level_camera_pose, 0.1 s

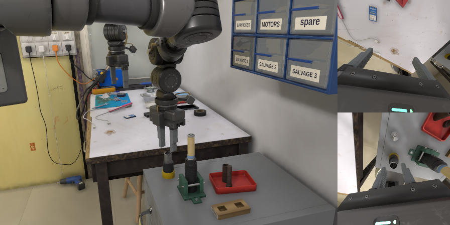R -14 352 808, 0 100 0, 69 0 -73, 40. L -213 222 1170, 0 100 0, 55 0 -83, 110. Base. Camera 460, -1 29 96, 100 3 0
R496588452500600500569500427040 L447555543500600500555500417110 B500500500

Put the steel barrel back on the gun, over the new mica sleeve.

R496591452
